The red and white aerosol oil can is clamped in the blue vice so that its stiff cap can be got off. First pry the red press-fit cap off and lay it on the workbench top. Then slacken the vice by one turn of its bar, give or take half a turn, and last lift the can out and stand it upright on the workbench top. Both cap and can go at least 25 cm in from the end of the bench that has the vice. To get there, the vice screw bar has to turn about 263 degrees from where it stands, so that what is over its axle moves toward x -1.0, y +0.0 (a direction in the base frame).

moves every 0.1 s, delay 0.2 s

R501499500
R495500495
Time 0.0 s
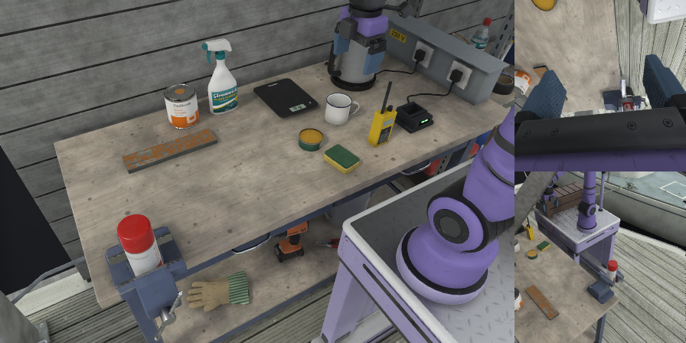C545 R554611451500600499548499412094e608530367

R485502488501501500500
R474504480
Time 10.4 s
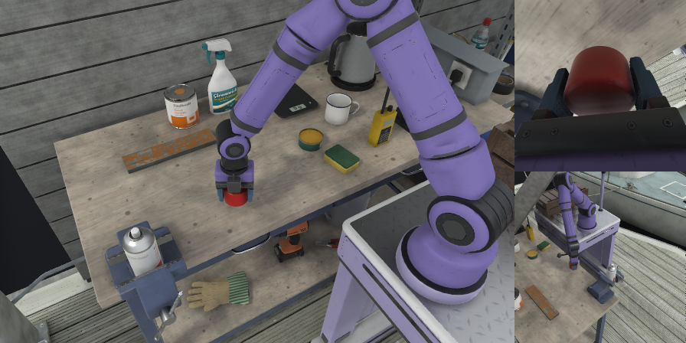C545 R486699422500600500600500502065e545562427

R502521500
R501512500
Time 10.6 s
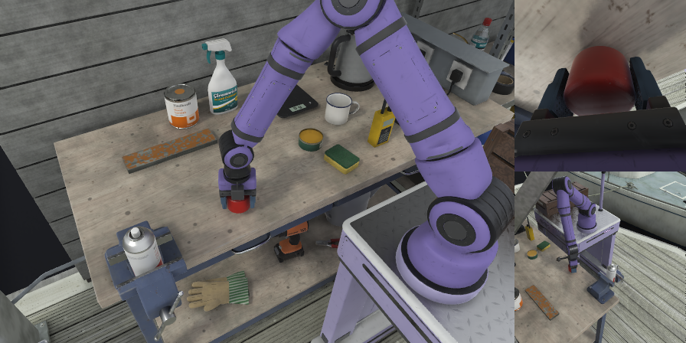C545 R486706423500600500600500507065e541567429

hold
R501501500
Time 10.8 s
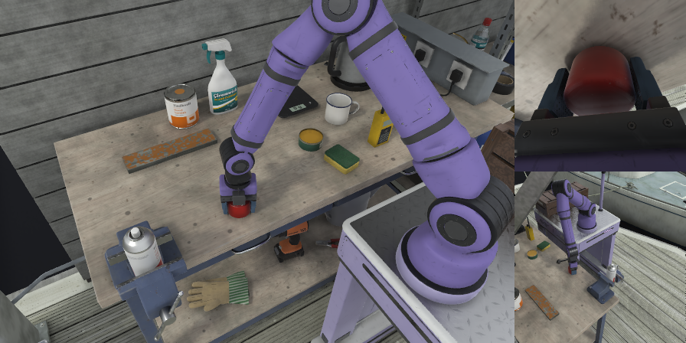C545 R487709423500600500600500508065e539568429

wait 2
R501499499500500500500
hold
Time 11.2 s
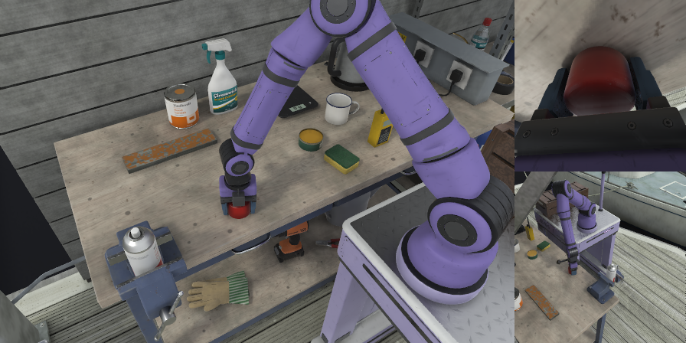C545 R487709423500600500600500508064e539568429

hold
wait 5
R501499500500500500530
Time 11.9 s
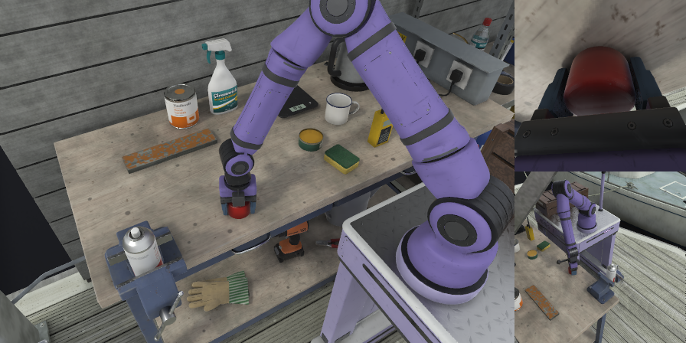C545 R486709423500600500600500508064e539568429

hold
hold
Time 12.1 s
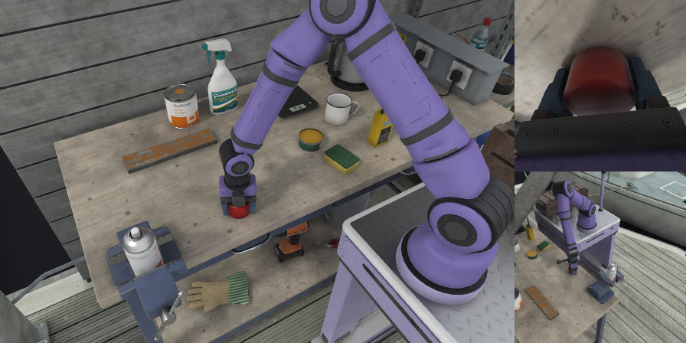C545 R486710423500600500600500508076e539569429

hold
hold
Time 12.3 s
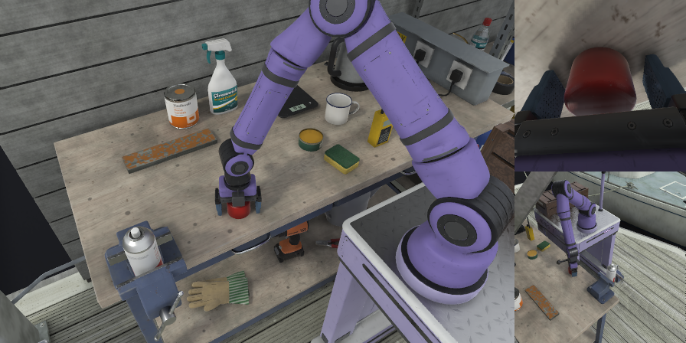C545 R486710423500600500600500508094e539569429

hold
R502487500501500501500
R502474499503499502496
R501462494506498503500
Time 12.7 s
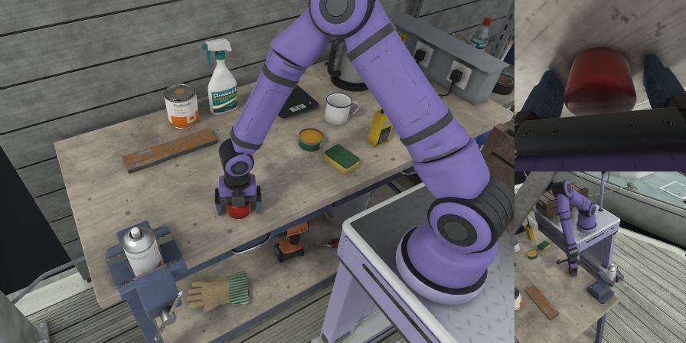C545 R486709423500600500600500508094e540567429

R501458487509497504486
R501468478512496506500e508471454
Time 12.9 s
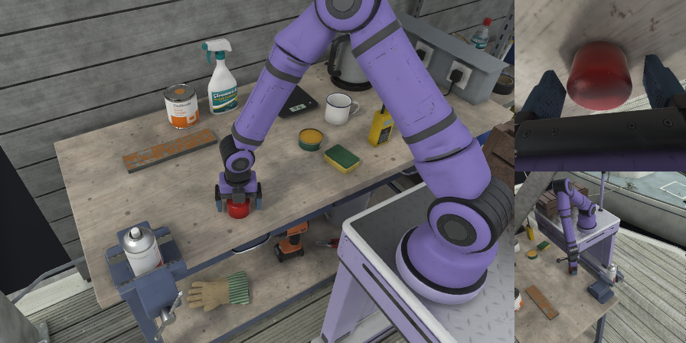C545 R486702423498600503600502509090e543561424

R501483470515495508490e497479449
R501492465517495508500e490486447
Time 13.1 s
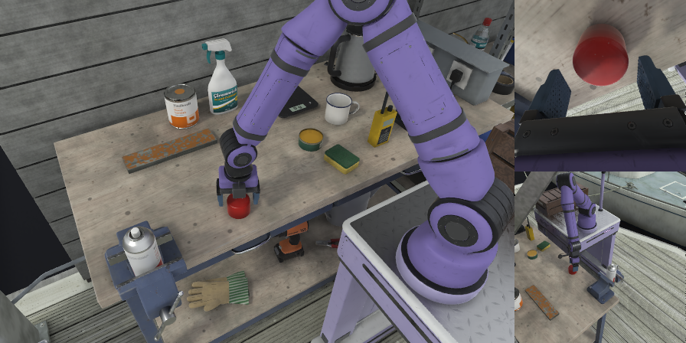C545 R486694419494599511599504511080e546554414

R502495464517496508489e489492453
R502495465517496508500e489497459
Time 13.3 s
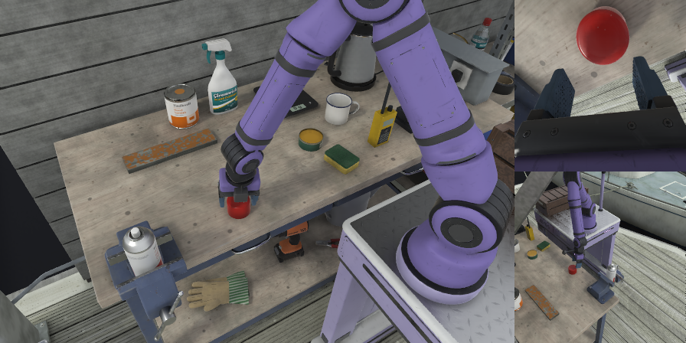C545 R487691412488597522598509516070e544551402

R501495464517496508490
R501495463517496507500
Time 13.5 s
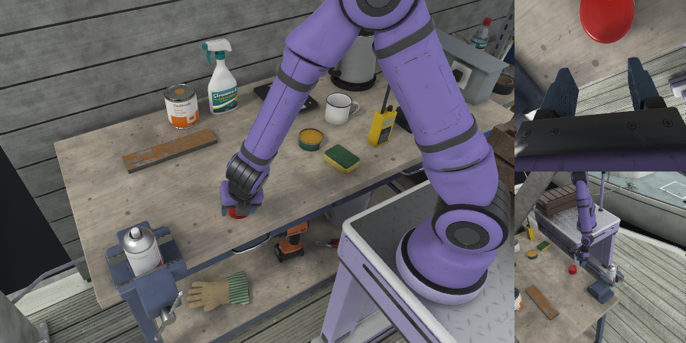C545 R487691405482592533597512521059e541550393

R502495464517496507489
R502495464518496507500
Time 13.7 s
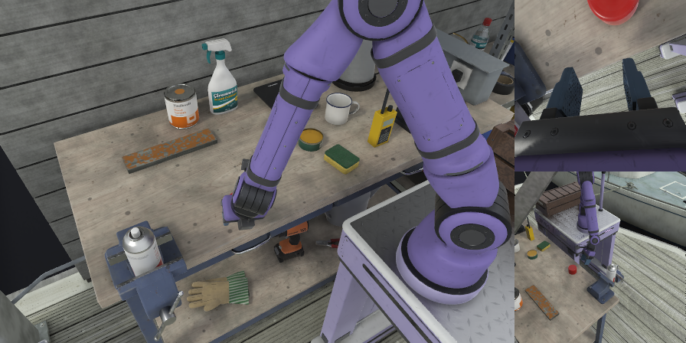C545 R487690397475586544596514526049e539551385

R501495463518496506491
R500496463518497506500
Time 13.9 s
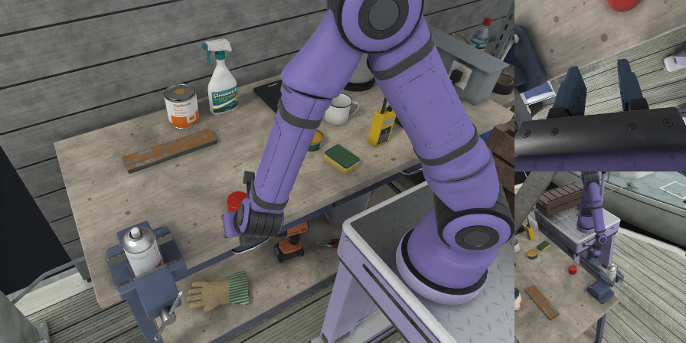C545 R488689390469578554594515531038e535552378

R500496464518497506491
R498496463518497505500
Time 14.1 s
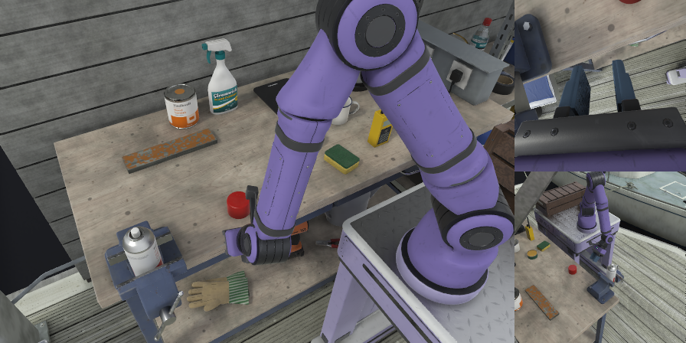C545 R487688381464569563592515536029e531555369

R496496463518498505493
R494497463518498505500e481526461
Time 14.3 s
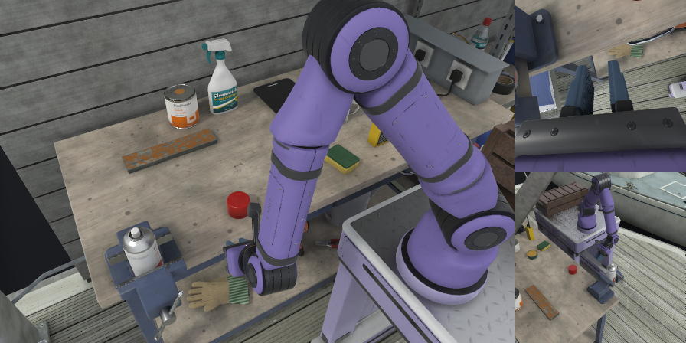C545 R487687374460557571591514540020e527560360

R492498463518498505495
R489499463518499505500
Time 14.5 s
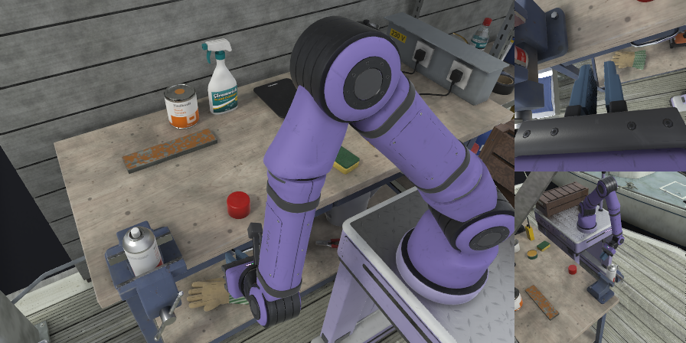C545 R486686365456546578589511543013e523565352

R487499463518499505494
R485500463518499505500
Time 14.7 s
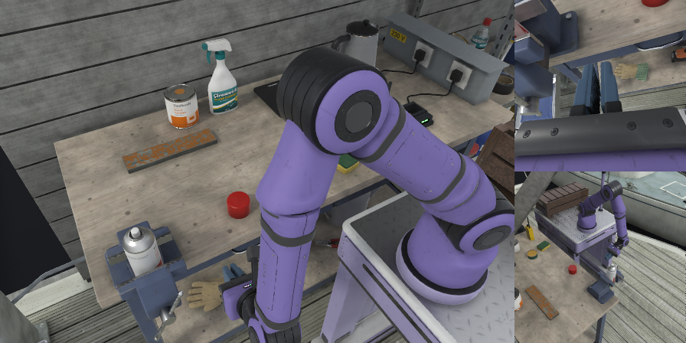C545 R483686357454533582588509546006e519571342

R483500463518499504500
R485500470514500503500
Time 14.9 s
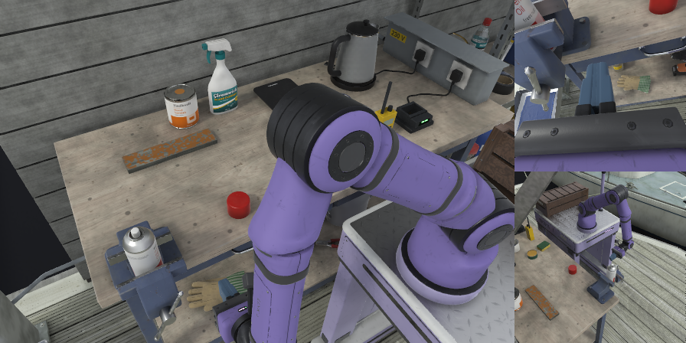C545 R480686349452520585588505548000e517578333

R488500479510500503500
R494500490505500502500e500511485
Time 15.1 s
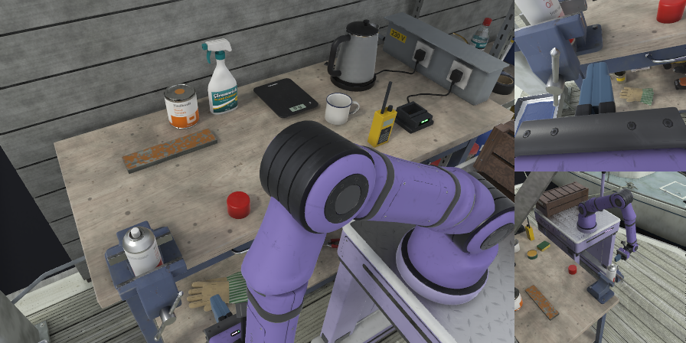C545 R476686341451507587587501549000e516585326

hold
hold
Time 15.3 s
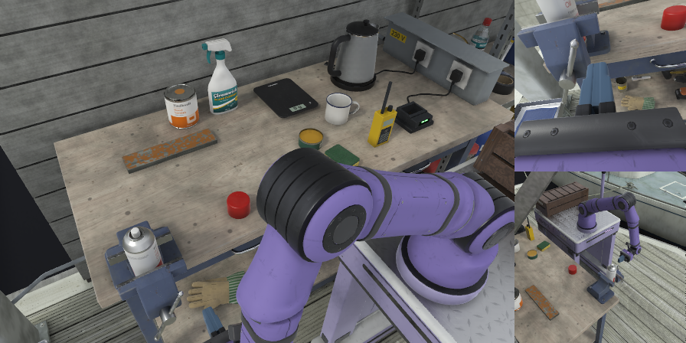C545 R474687337451501587587500549000e516587322

hold
hold
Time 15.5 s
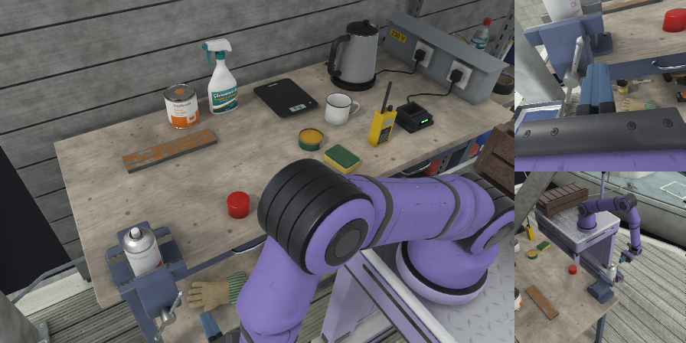C545 R474687337451500587587500549000e516587322

hold
R500499501
R500499502
hold
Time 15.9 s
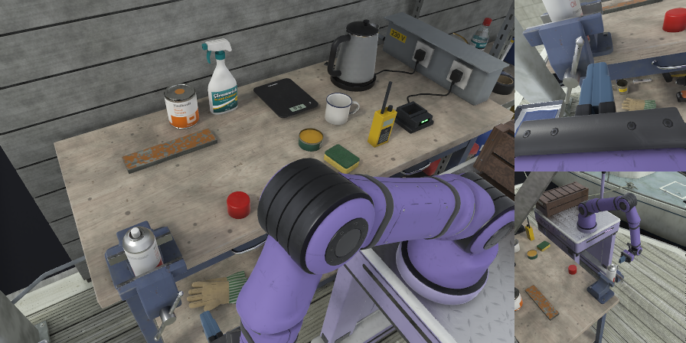C545 R474687337451500587587500549000e516587322

hold
hold
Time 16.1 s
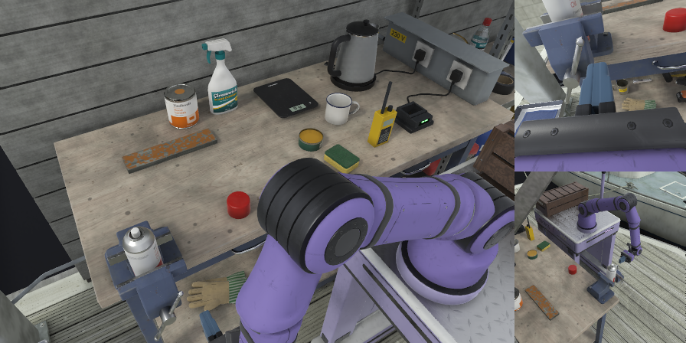C545 R473687337451500587587500549000e516587322

R489498499
R476497496
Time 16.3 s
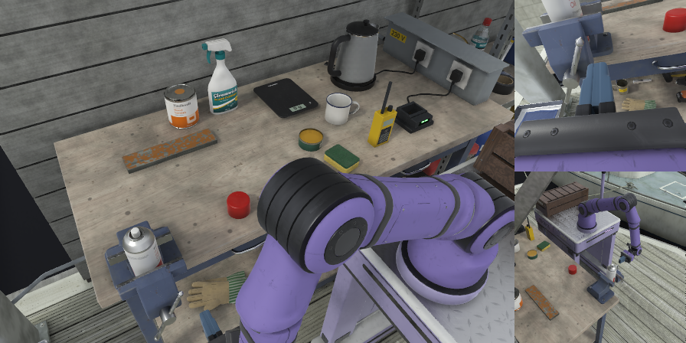C545 R473687337451500587587500549000e516587322

R465496495
R459496495
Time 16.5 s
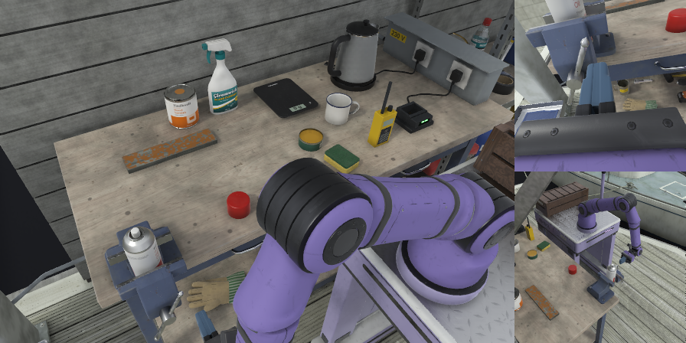C545 R468687337451500587587500549000e515588323

R462496503e490510507
R470496511501499500500e491506511
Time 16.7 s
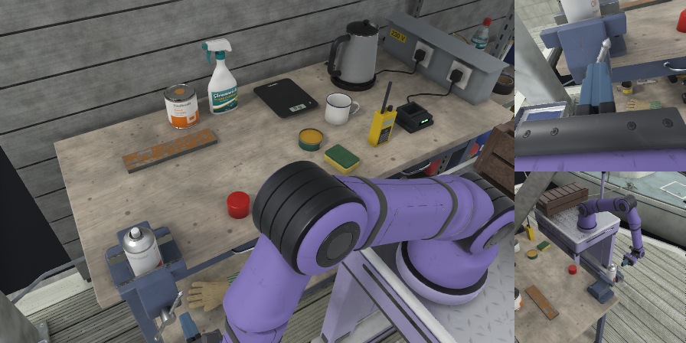C545 R459686335452500587587500548000e514590323

R484497519
R496497521
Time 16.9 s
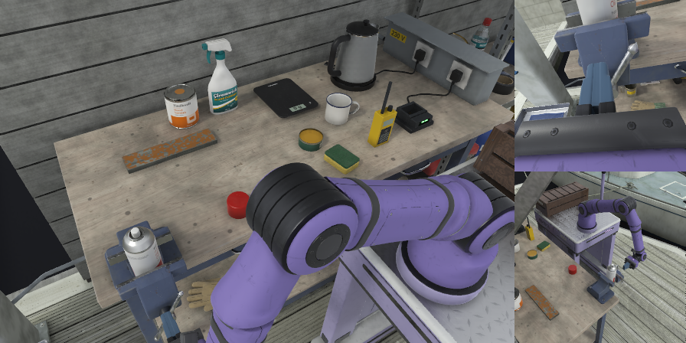C545 R452685337451500587587500549000e512592326

R508498518
R517501513
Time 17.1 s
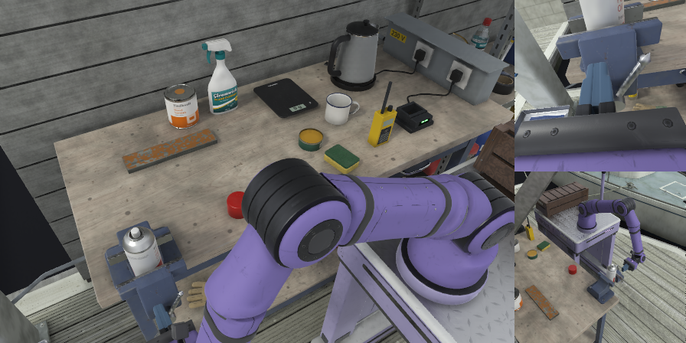C545 R450685342451500587587500549000e511591328

R522505511
R525510513
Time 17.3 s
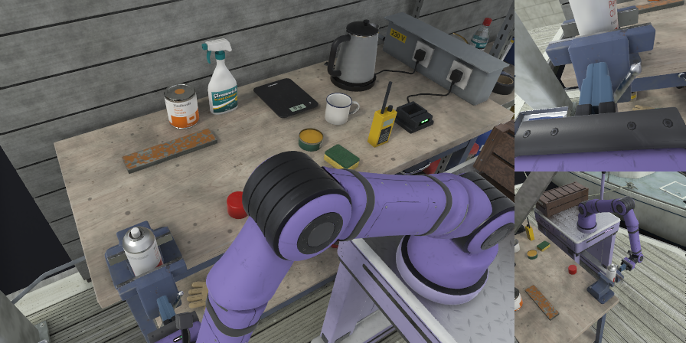C545 R453685345450500587587500550000e511590328

R526518514e494509502
R522527511
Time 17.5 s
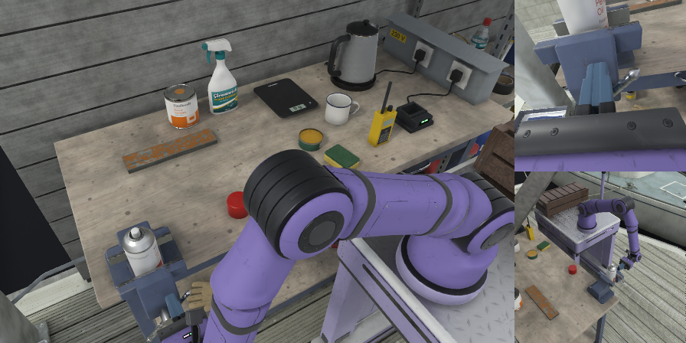C545 R458688347450500587587500550000e512590328

R514534507
R506537502
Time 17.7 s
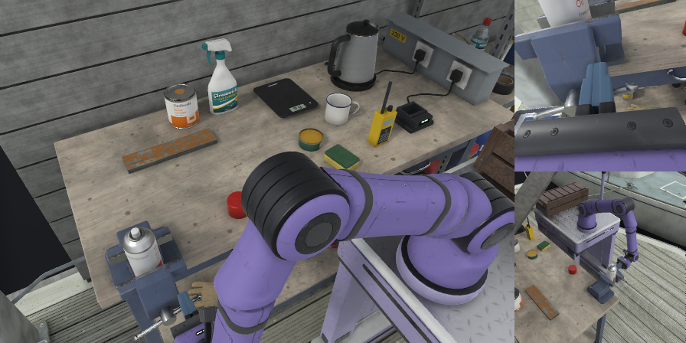C545 R462693350450499587587500550000e509593328

R497538498
R488534493e487535495
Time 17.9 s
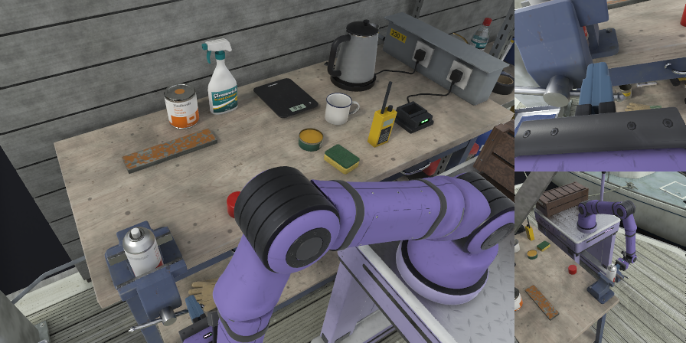C545 R464701350451499587587500549000e507600326

R480527488e489531496
R474519485e493527495
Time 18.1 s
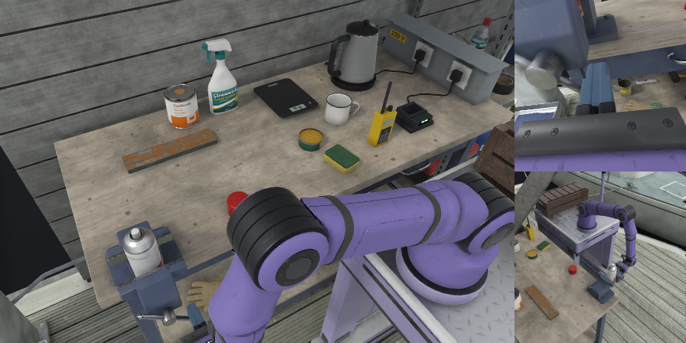C545 R461708349451499587587500549000e504607325

R471508482e496519495
R470500482e498512497
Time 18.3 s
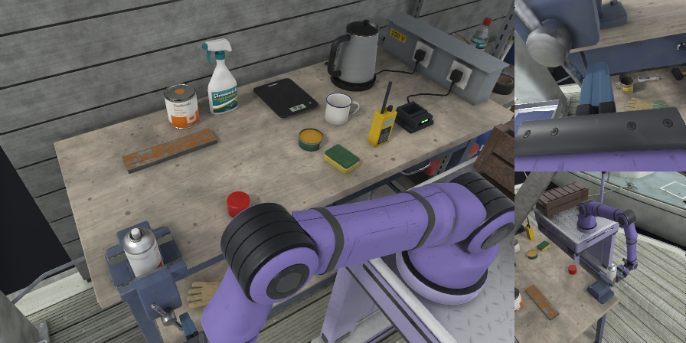C545 R456713346451499587587500549000e503613324

R469491481
R472480483
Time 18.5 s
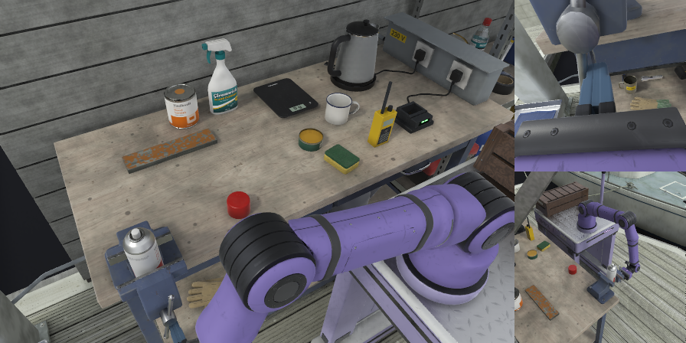C545 R449713342451499587587500549000e502616323

R479470487
R486464491
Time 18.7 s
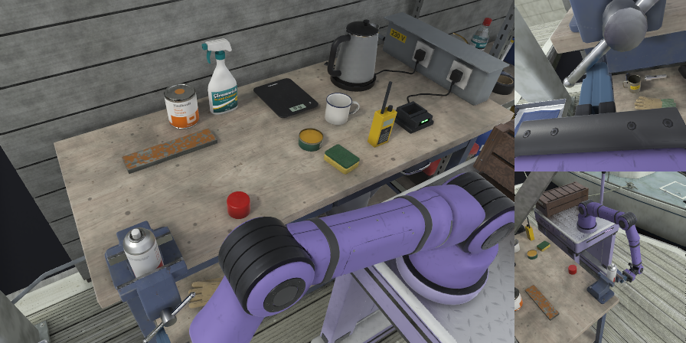C545 R443710338451500587587500549000e503615323

R494460496e508472506
R503460500e509468508
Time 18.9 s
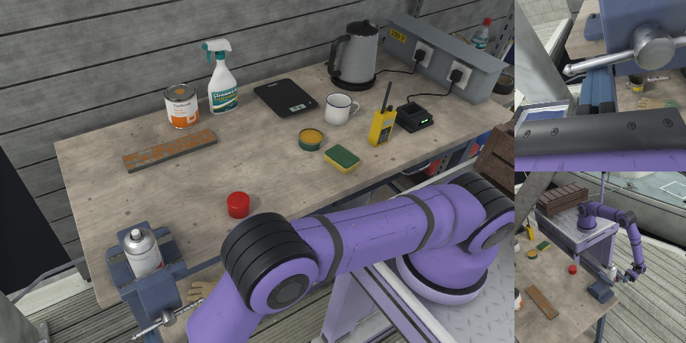C545 R440703336451500587587500549000e504611323

R511465505
R516473507
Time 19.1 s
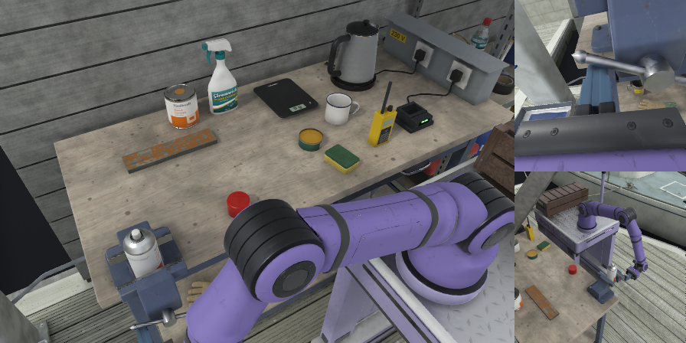C545 R440695336451500587587500549000e506604325

R517480509
R516486506
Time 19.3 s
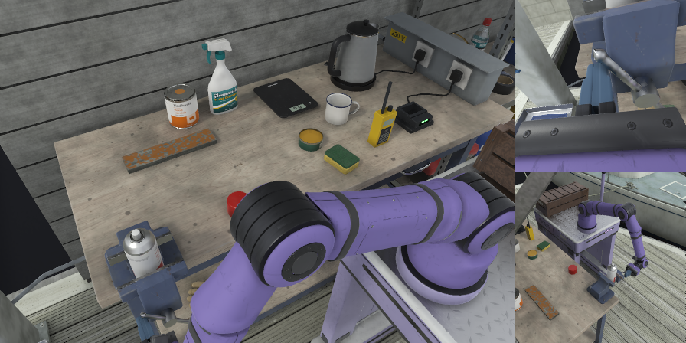C545 R443689338450500587587500550000e508597326

R513490494
R509493483
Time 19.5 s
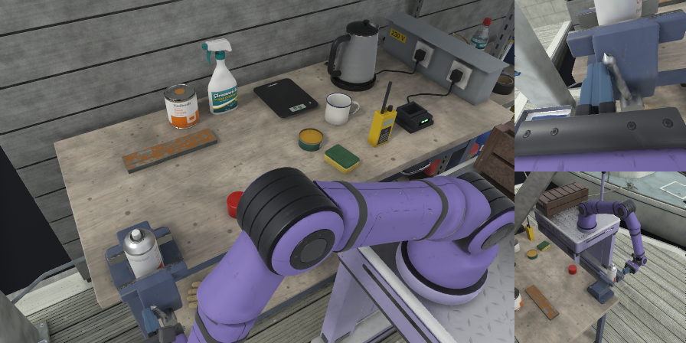C545 R446686339451500587587500549000e510594326

R505495485
hold
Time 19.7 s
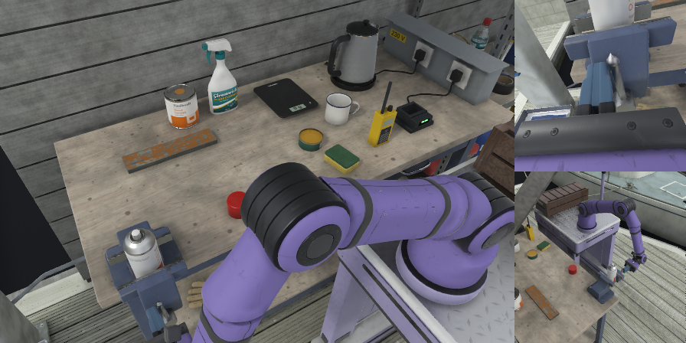C545 R448685335450500587587500550000e512593324

R501499500
hold
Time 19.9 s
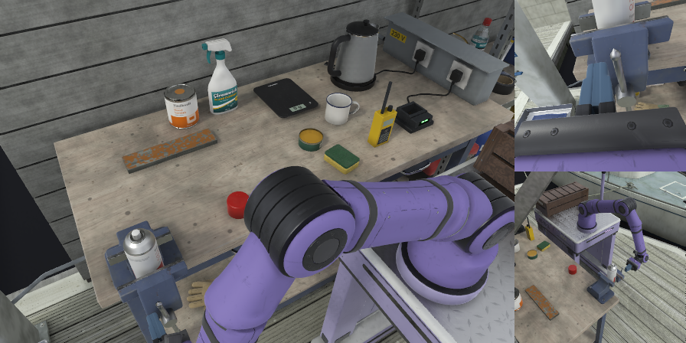C545 R448684334451500587587500549000e512593324

hold
hold
R501499500
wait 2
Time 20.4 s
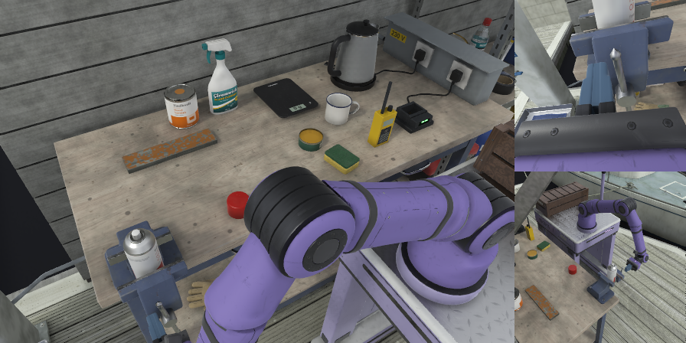C545 R449684334451500587587500549000e512593324

R503490501497500499522
R504479502494500497540e507476515
R505468506490500495540
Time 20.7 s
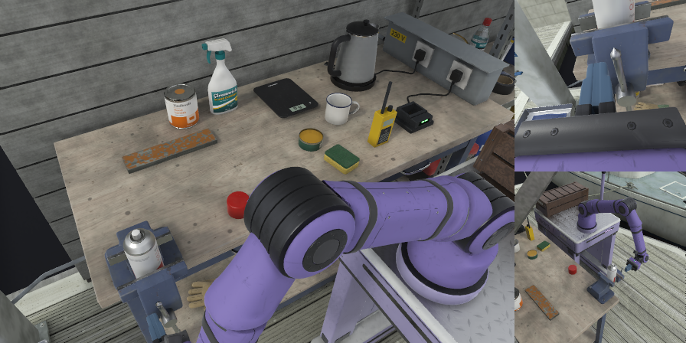C545 R449683334451502587587500549008e513591325

R505464511487500493540
R502467522486500493539
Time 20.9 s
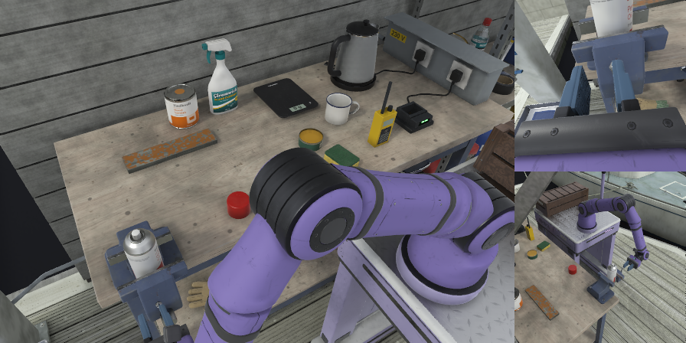C545 R450677335451509587587500549048e515583330

R498477531487500493526
R497486529490500494500
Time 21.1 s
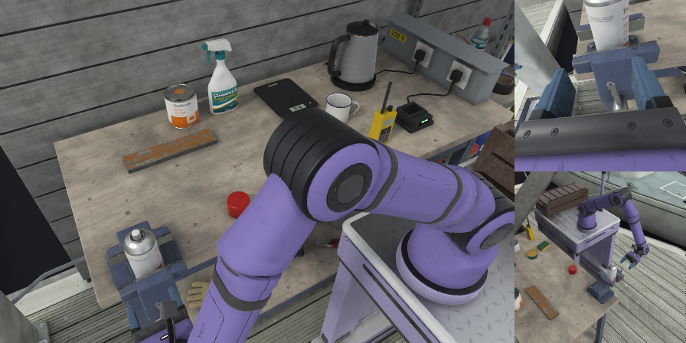C545 R450670340452521585587500549087e520573337

R497491521493500496500
R499495510496500498500
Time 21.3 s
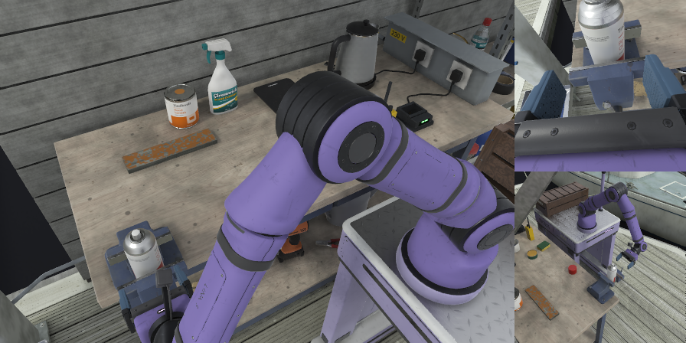C545 R449667346453530583587500549094e522568344

R500497503
hold
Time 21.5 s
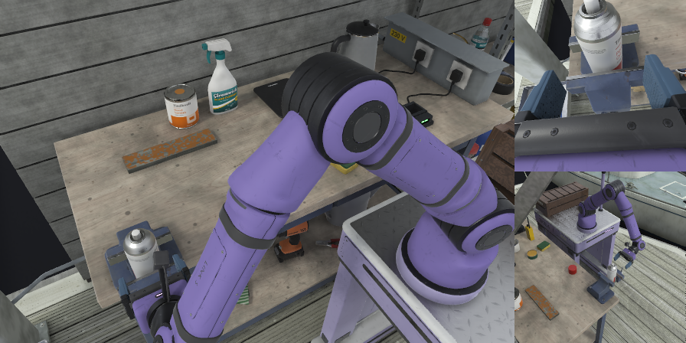C545 R448666349454534582587500549094e523566346

hold
R498501508
